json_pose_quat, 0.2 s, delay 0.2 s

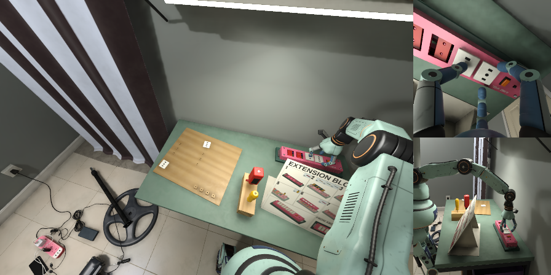R 616 -255 81, 0 -1 -100, -1 -100 1, 63, tips 0 -39 146, 34 20 147, -34 20 147. Base. Camera 40 231 804, 58 17 -79, 29 -96 0
{"arm": {"position": [0.616, -0.255, 0.081], "rotation": [0.006, 1.000, -0.003, 0.001], "gripper": 0.063, "thumb": [0.000, -0.039, 0.146], "index": [0.034, 0.020, 0.147], "middle": [-0.034, 0.020, 0.147]}, "base": [0.000, 0.000, 0.000]}

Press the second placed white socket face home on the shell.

{"arm": {"position": [0.616, -0.257, 0.066], "rotation": [0.007, 1.000, -0.003, 0.002], "middle": [-0.035, 0.020, 0.147]}}
